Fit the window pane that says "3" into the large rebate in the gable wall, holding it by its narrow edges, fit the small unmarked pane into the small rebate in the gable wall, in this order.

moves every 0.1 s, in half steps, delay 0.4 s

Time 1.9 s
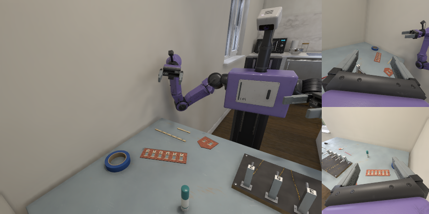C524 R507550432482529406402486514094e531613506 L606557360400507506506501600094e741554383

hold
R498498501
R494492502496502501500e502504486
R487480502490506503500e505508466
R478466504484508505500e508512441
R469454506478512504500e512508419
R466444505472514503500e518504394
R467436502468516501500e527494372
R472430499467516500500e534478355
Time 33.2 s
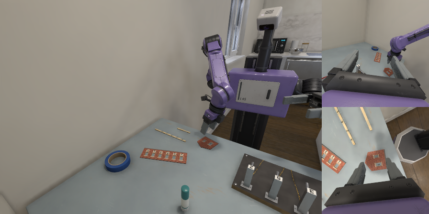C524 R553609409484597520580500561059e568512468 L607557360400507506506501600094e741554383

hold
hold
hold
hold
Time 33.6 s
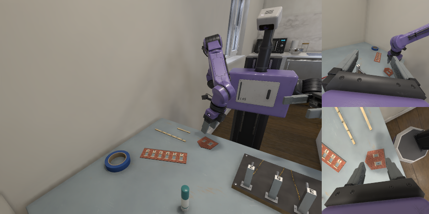C524 R553608408484597521580500561059e569511468 L606557360400507506506501600094e741554383

hold
hold
hold
hold
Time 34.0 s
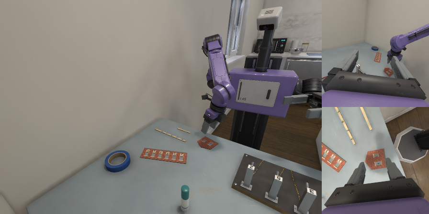C524 R553608408484597521580500561059e569511468 L606557360400507506506501600094e741554383

hold
hold
hold
hold
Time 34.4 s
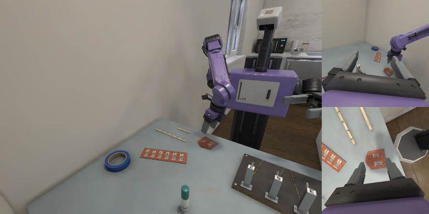C524 R553608408484597521580500561059e569511468 L606557360400507506506501600094e741554383

done
